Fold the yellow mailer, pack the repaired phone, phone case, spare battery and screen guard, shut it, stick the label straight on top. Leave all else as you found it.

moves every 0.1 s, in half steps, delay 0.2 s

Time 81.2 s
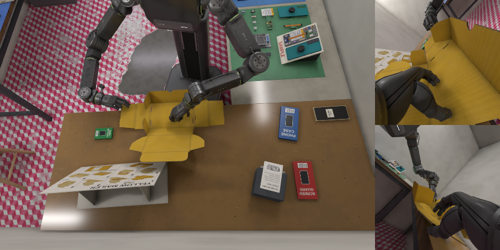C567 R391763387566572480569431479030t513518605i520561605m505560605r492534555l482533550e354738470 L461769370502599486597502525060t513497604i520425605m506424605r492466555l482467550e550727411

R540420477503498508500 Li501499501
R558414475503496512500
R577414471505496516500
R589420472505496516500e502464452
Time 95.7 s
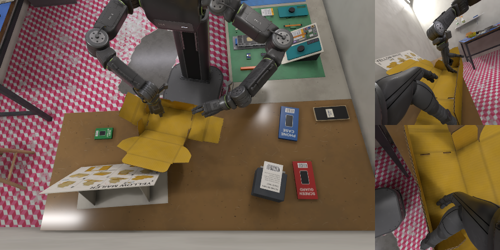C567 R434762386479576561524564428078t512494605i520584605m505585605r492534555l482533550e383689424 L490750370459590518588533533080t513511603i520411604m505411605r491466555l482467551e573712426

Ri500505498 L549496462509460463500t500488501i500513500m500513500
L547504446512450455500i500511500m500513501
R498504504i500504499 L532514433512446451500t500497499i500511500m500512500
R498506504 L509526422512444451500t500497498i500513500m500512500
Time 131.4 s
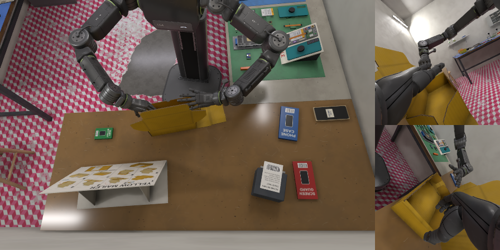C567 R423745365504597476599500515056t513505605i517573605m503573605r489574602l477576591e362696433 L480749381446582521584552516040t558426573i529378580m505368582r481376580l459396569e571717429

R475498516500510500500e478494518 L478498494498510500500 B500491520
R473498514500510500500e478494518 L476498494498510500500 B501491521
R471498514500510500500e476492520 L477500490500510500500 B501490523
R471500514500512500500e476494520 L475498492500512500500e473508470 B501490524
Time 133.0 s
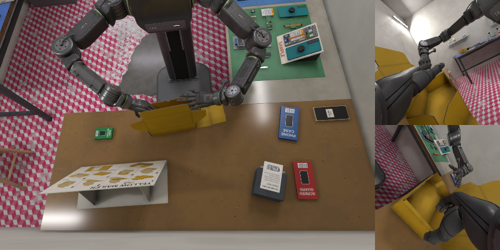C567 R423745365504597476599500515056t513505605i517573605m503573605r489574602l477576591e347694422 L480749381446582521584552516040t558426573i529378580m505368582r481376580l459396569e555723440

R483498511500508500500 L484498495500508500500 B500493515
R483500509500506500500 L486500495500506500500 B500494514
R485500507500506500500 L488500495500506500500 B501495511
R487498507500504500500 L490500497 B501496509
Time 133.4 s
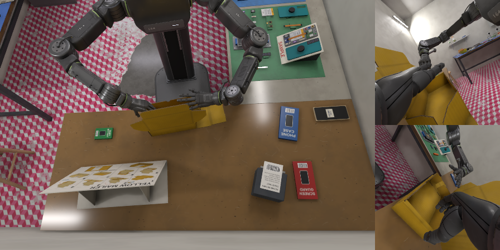C567 R423745366504597476599500515056t513505605i517573605m503573605r489574602l477576591e344693419 L479749381446581521584552516040t558426573i529378580m505368582r481376580l459396569e552724442

R491498507500504500500 L492498497500504500500 B500497507
R494498505e496494502
B500499502
hold
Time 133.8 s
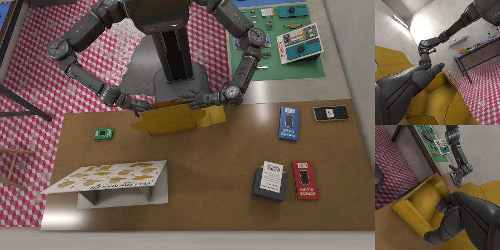C567 R423745366504597476599500515056t513505605i517573605m503573605r489574602l477576591e343693418 L479749381446581521584552516040t558426573i529378580m505368582r481376580l459396569e549724442

hold
hold
hold
hold
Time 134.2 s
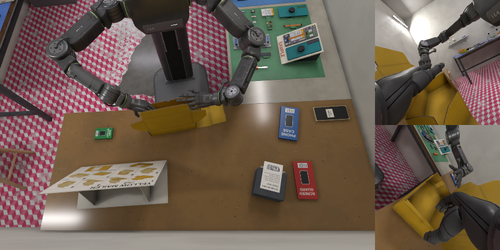C567 R423745365504597476599500515056t513505605i517573605m503573605r489574602l477576591e343692418 L479749381446581521584552516040t558426573i529378580m505368582r481376580l459396569e549723442

Lt501501500i500500499
Lt505514509i498505507m500504505r500502502
Lt498542525i495516516m500512513r503532521l503512511
Lt474566531i493524519m501530520r508572513l512543519
Lt457567521i494524516m501534517r510583477l521565498
Lt461546507i496518509m500525509r507555457l520556472
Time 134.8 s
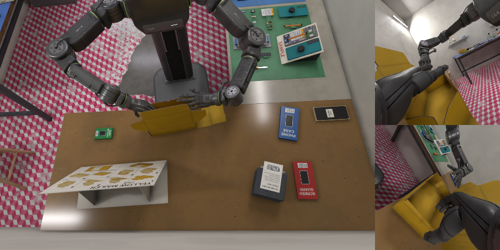C567 R423745366504597476599500515056t513505605i517573605m503573605r489574602l477576591e343692418 L479749381446581521584552516050t562441583i526385587m505373588r482384588l459399572e549723442

Lt478525498i498509504m500514503r503518466l518525467
Lt490510498
Lt493504499l500500494
R518500504502506500500 L500492504499494494500t495495501i500510502m500506500r500499496l500500496
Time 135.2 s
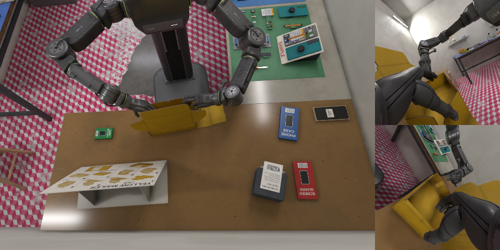C567 R423745366504597476599500515056t513505605i517573605m503573605r489574602l477576591e343692418 L479749381446581521584552516080t519507605i520410603m505407605r492467562l482467559e549723442

R560502507506522499500 L497474510498478478500t498489501i500515502m500511500
R593516510510534497500 L497456516497460460500t499487501i500515501m500511500l500500498
R599548513510534497500 L498448520498450450500t500491500i500511500m500512500
R577584511508526497500e558520461 L502456518497444448500i500510500m500512500
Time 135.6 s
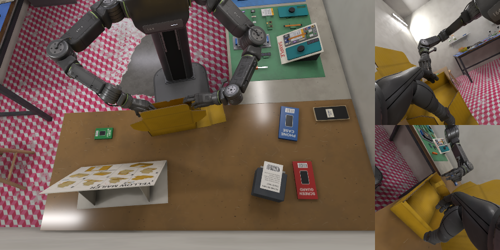C567 R427745366502597478600500509056t513505605i517573605m503573605r489574602l477576591e346692415 L479748381451585518586546521071t512504604i520422606m505418605r492466556l482468551e553719444

R543616508506516499500 L509480513497444448500t500497499i500511500m500512500
R518622504 L512506503497444448500t500497499i500504500m500512500
R504602504 L511528493497444448500t500492500i500504500m500505500
R500570504 L505542486496450453500t500491500m500504500
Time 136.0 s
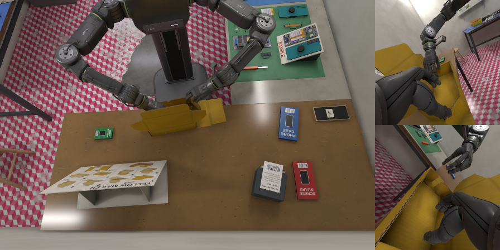C567 R439756367500598482600499495056t513505605i517573605m503573605r489574602l477576591e353694410 L480742384472596506587522545051t513496605i520434606m505431605r492466556l482467550e559710447

R498538504 L499550486495466467500t500491500
L497554490t500500499i500503499m500503499
R498514502 L497558494t501486497i499509498m500509497r500500498l500500498
Rt501501500 L491554487t500498500i500501500m500501500r500501500l501500500e487516489
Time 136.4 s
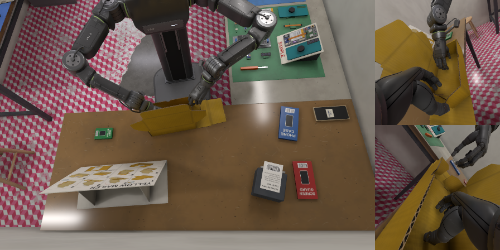C567 R440769368500598483600499494056t512504604i517573605m503573605r489574602l477576591e356701409 L482748382497600500574502567036t513487605i520438606m505438606r492466556l482467550e558705445

Ri501501501 L472536472t500499500i500497500m500497501e472514472
Ri502501501 L451518462r500500501l500500501e456510454
Rt501502500 L431506462t500501500i500498500
Ri502502500 L424504475500500496500
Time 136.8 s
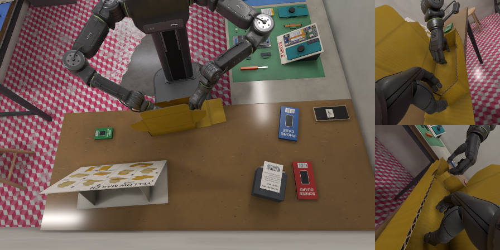C567 R440769368501598482600498494057t512504604i517572605m503573605r489574602l477576591e356701409 L480757379500600500572500569030t513483604i520440605m505439605r492467555l483467550e554709440

Rt501502500 L424504493497500488500
Rt501503501 L429504510494500477500
L435504527492502471500
Ri502502500 L447502530492502473500
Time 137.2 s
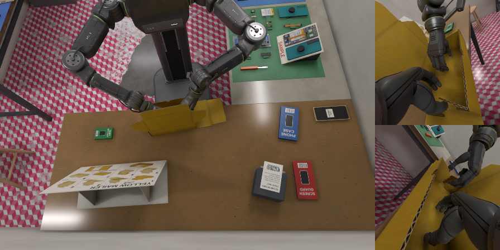C567 R440769367501598482600498494057t512504604i517573605m503573605r489574602l477576591e356700409 L470758375502600500572498569033t512484604i520439605m505438605r492466556l482467550e547710433

L466500523494502481500
Lt501499500
Rt501503500
hold
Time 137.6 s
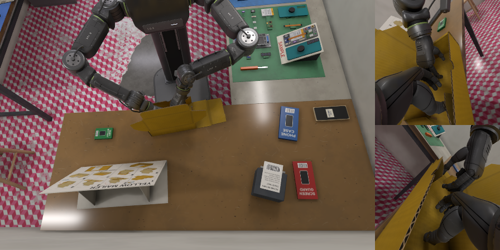C567 R440769367500598482600499493056t513505605i518573605m503573605r489574602l477576591e356700409 L461759378517598496572490568032t512483604i520439605m505438605r492466556l482467550e539709427

hold
Ri501502501
Lt502500500
hold
Ri501502500
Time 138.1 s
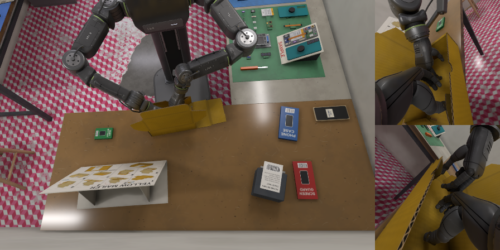C567 R440769367500598482600499493056t513505604i518574605m503573605r489574602l477576591e356700409 L460759379518598495572490568032t512483604i520439605m505438605r492466556l482467550e538709426

L508500495502498504500
L528496478503498516500
L549494466504498526500t501500501
L567490466503500534500
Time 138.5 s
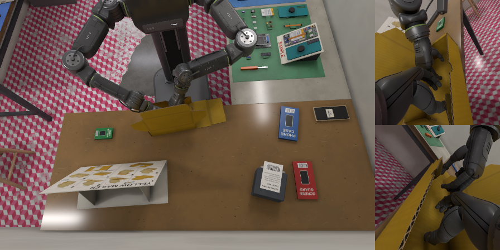C567 R440769367501598482600498494056t513505604i518573606m503573605r489574602l477576591e356700409 L460759379518598496572490568032t513483604i520439605m505438605r492466556l482467550e538709427

L576490479501500532500e566498554
Rt501503501 L576490503t499500500
L567478518
L542448520t499500499
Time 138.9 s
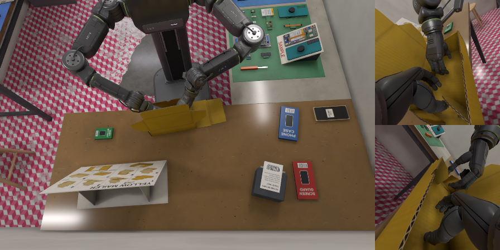C567 R440769367501598482600498494056t513505604i518573606m503573605r489574602l477576591e356700409 L469757374502600497573500568032t514483605i520439605m505438605r492466556l482467550e547710433

Rt501504500i501503499 L521432512
Rt501505500i501500500m500499500 L506444505
Rt501513500i500494500m500497500 L500472500502500500500
Rt501519498i500490500m500495499
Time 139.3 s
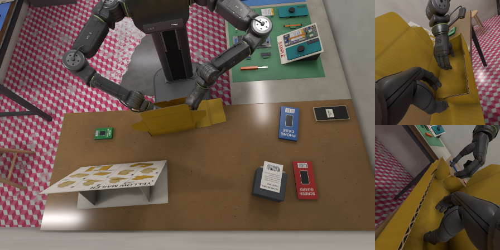C567 R440769368500598482600499493056t512504605i518573605m503573605r489574602l477576591e356700409 L478751377498600497572504569031t513483604i520439605m505438605r492466556l482467550e554706440

Rt501515499i500492500m500497499 L500498500
Rt501510499i500495500m500501500
Rt502501500i500497500
Lt500502501i500497501
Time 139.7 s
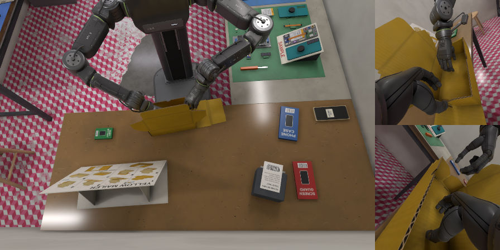C567 R440769368500598482600499494046t511512604i517573605m503569605r489574602l477576591e356700409 L478747377497600498572504569032t513483604i520439605m505438605r492466556l482467550e554705440

Lt500509502i500489502m500493501r500501508l501501502
Lt500519501i499481501m499484501r499494530l501502516
Lt500523498i498480499m498477500r497468545l498485536
Lt500518497i498484497m498480499r498447536l494455535
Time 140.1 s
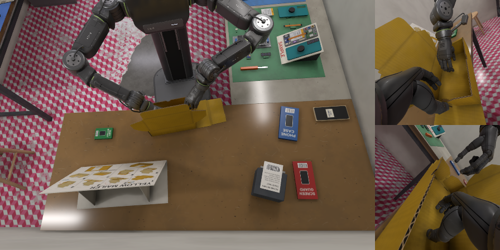C567 R440769368501598482600498494047t511512604i517572605m503571605r489574602l477576591e356701409 L478747377497600498572504569043t512489606i520431607m505434606r492468561l482468552e554705440

Lr499457517l493449519
Lt500505499r500472501l496461500
Lr500488498l499482494
Li500499500m500499500l500492496
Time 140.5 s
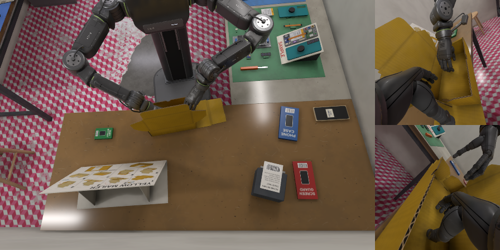C567 R440769368501598482600498494047t511512604i517572605m503571605r489574602l477576591e356701409 L478747377497600498572503569080t512509603i518412604m503412605r490419604l477424591e554705440

Rt502500500i500498500m500501500
Rt502498500i500499500 L502500504498500502500t500498501i500505501m500502500r500501500l501500500
Rt502497501 L528506528493504513500t500492501i500512501m500508500r500508500l501505503
Ri500500501m500501500 L559512559486510527500t500488501i500513501m500512500r500512500l500509505
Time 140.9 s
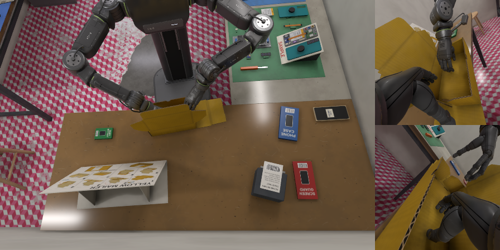C567 R440769368501598482600498494048t511512604i517572605m503572605r489574602l477576591e356701409 L478747377497600498572504569080t512511603i518411604m503411605r490410602l476412586e554705440

Rt502496501 L587518584481514536500t500488501i500512500m500512500r500511500
L598520597478518542500i500512500m500512500r500511500l500509503
Rt502495500 L600520597476518544500t500496499i500511500m500512500r500511500l501511502
L598524595476516544500t500497498i500510500m500512500r500511500l500511501
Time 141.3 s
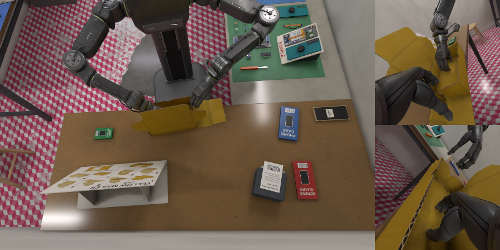C567 R440769368501598482600498494048t511511604i517572605m503573605r489574602l477576591e356700409 L487749386483598490575519564060t512498606i518427605m503424605r490423602l476421590e563707453

L584544576476514544500t500492499i500505500m500507500r500511500l500511500e525506625
L568570554476514544500t500490500i500504500m500505500r500505500l500505500e505540585
L546596522474516546500i500501500m500501500r500504500l500504500e482594545
L530614497472516546500t501487499i500509499m500505499e456640516
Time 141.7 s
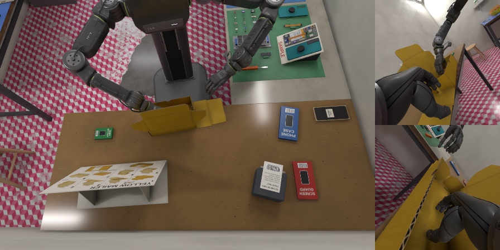C567 R440769368501598482600498494049t511511604i517571605m503573605r489574602l477576591e356701409 L500754401458589481573546551041t512491604i517438605m503436605r490437602l477435592e572705479

Rm500501500 L518596473479512536500t500498500i500501500m500502500l500501500e446642495
Ri501502500 L512560457488508521500t500496499i500502499m500502499e448610479
L507524446495506508500t500501500i500496500m500499500e457572466
L505504442500506502500e464550457
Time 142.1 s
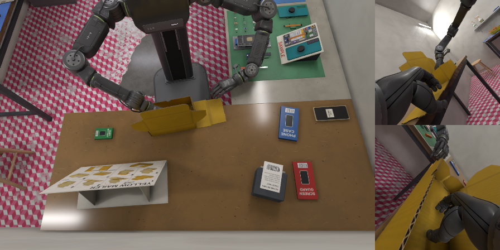C567 R440769368501598482600498494049t511511604i517571605m503573605r489574602l477576591e356701409 L505770400436573474563568537028t513482604i517442605m503440605r490439602l477437592e567723483

L504480452498504498500e477530468
Rt502495501 L501452468496504498500e491510483
L496430480495502494500
L491422483495502494500
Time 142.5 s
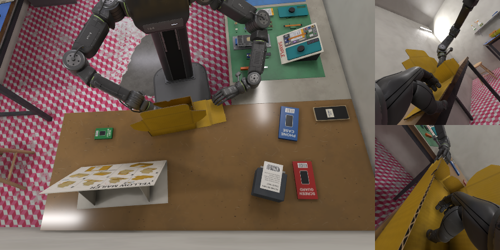C567 R440769368501598482600498494049t511511604i517571605m503573605r489574602l477576591e356701409 L506770392434571475563570534030t513482604i518440605m503439605r490439602l477437592e561734478

L486424481495500492500
L478426478497500492500
L466422475499500490500t499499500
L450414470501500488500t499498500
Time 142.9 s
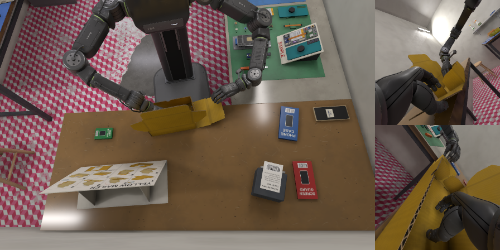C567 R440769368501598482600498494049t511511604i517571605m503573605r489574602l477576591e356701409 L505757388437574474566568532031t513484604i518439605m503439605r490439602l477437592e563730476

L433414464503500484500t499497500
L419418463504500482500
L407430464506502482500t500496500e487468423
L398444469505502484500t500496500e479470418
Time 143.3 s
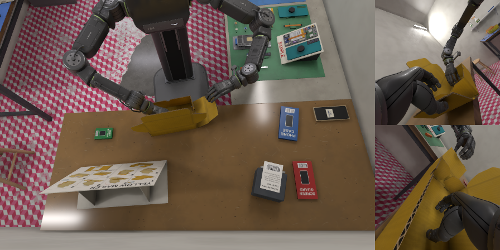C567 R440769368501598482600498494049t511511604i517571605m503573605r489574602l477576591e356701409 L498745383443578475571563532032t512484605i518439605m503439605r490439602l477437592e563726470

L392462473505502484500
L388476474505502484500
L395492479506502482500
L411504482508500481500
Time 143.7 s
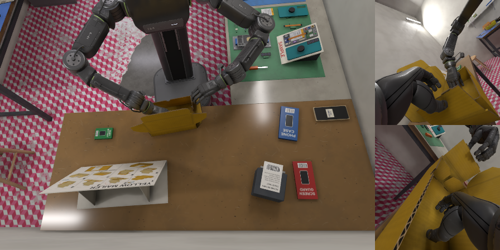C567 R440769368501598482600498494049t511511604i517571605m503573605r489574602l477576591e356700409 L482736378450584479577554533029t513481605i518439605m503439605r490439602l477437592e561721457

L427518488508500481500
L437526490508500481500
L452526494505500484500
hold
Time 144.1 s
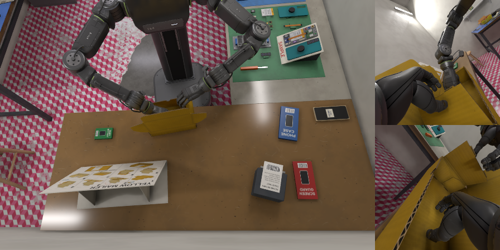C567 R440769368500598482600498494049t511511604i517572605m503573605r489574602l477576591e356700409 L468737375459590483583544535030t512482605i518439605m503439605r490439602l477437592e554719445

L504500500500500498500t501498499
L536484505500500504500i500499500r500499500l500499500
L561478509497500506500t501505499i500494500m500494500r500494500l500494500
L577478513497500506500t501514499i500488500m500488500r500488500l500488500
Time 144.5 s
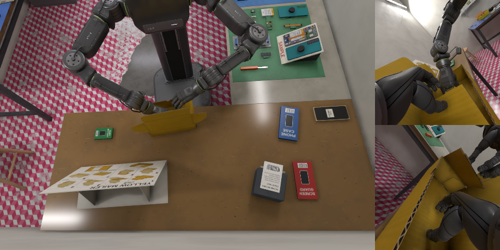C567 R440769368501598482600498494049t511511604i517572605m503573605r489574602l477576591e356700409 L464740375464592484585539536029t512481604i518439605m503439605r490439602l477437592e550718441

L585488515t501516499r500489500l501491500e544488552
L589500516500500504500t501514500e541492556
L589512516l500498500e537494555
L589522518500500504500t500502500e533500557
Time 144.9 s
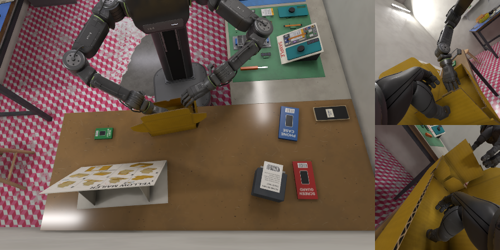C567 R440769368500598482600498494049t511511604i517572605m503573605r489574602l477576591e356700409 L477736377461591483584542535054t513495603i518428605m503428605r490428603l477426592e557717448

L581498519494498499500t500496500
L571460520490496497500
L574454523486492495500t500496501
L588476524485492493500
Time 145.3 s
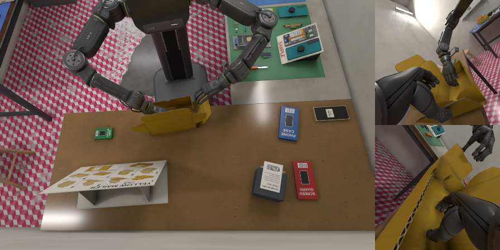C567 R440769368500598482600498494049t511511604i517572605m503573605r489574602l477576591e356701409 L493737380460590480583544535056t513496604i518427605m503427605r490427602l477426592e564715460

L602512525483492492500
L608532525485492493500
L585530519488494495500
L549518512
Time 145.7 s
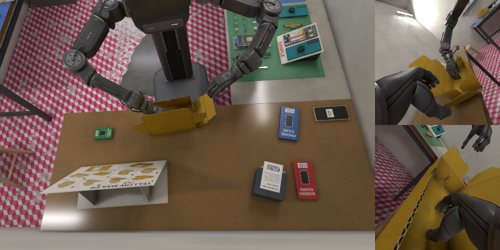C567 R440769368500598482600498494049t511511604i517572605m503573605r489574602l477576591e356701409 L506734384464589471583544535054t513495605i518427605m503427605r490426602l477426592e568711468

hold
hold
L498502500500500498500
hold
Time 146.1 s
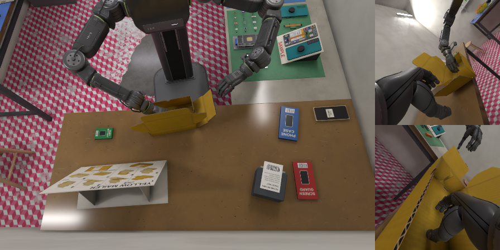C567 R440769368501598482600498494049t511511604i517571605m503573605r489574602l477576591e356701409 L515738386466588467583544535054t513494605i518427605m503427605r490426602l477426592e571709476

L498500500
L498512500
L496554500e496514498
L490590497500500502500e492530497
L474596496498500504500
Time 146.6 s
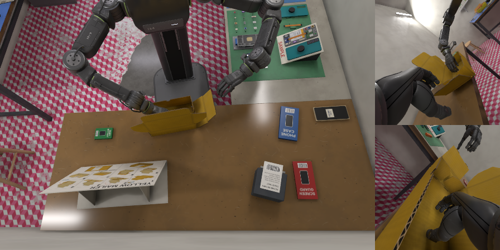C567 R440769368500598482600498494049t511511604i517571605m503573605r489574602l477576591e356701409 L515739386467588467583544535054t513494605i518427605m503427605r490426602l477426592e571709476

L458570494497500506500
L448526494495502506500
L445492491494504505500
L443474489492506505500
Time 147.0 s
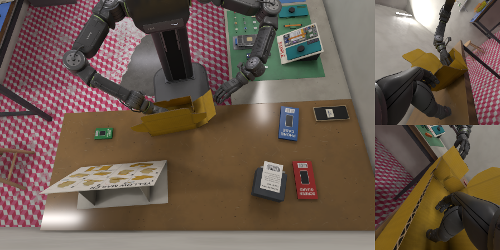C567 R440769368500598482600498494049t511511604i517571605m503573605r489574602l477576591e356701409 L511752385465587466582546534054t513494605i518427605m503427605r490426602l477426592e569715475

L429466486492506505500
L403462480490508505500
L381462478489510507500t500501500i500499500m500498500r500499500e471520437
L387472478488512505500
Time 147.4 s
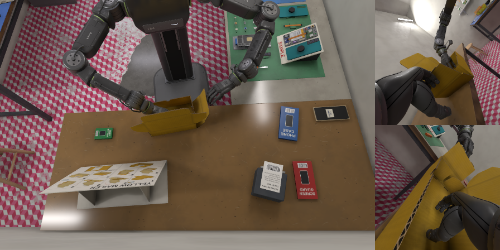C567 R440769368500598482600498494049t511511604i517571605m503573605r489574602l477576591e356701409 L501749383461585464581550530054t513494605i518427605m503427605r490426602l477426592e567718471

L405486482488512505500i500498500m500497501r500499500l500498499
L425502483488512505500t500501500m500499500
L437514485490510503500t500501500i500497500r500499500l500497499
L449520488492508499500i500497500
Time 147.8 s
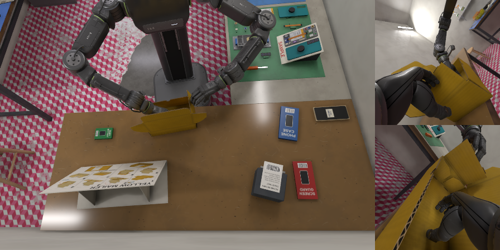C567 R440769368500598482600498494049t511511604i517571605m503573605r489574602l477576591e356700409 L484745379456581461581554521056t513495605i518427605m503425605r490426602l477426592e563721462

L459526490494506495500t500502500i500496500m500499500r500499500
L467530491495504494500i500495500
L472530494
L482520494496500496500i501497500
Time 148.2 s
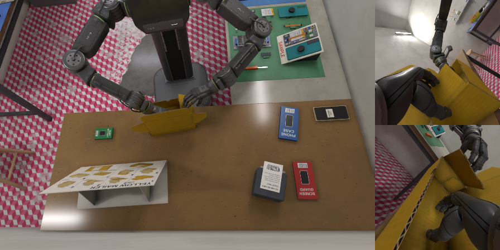C567 R440769368500598482600498494049t511511604i517571605m503573605r489574602l477576591e356700409 L476748377454579459582555514058t513496605i517426605m503425605r490425602l477423591e558726456

hold
hold
hold
L498506500501500492500m500501500l500501500
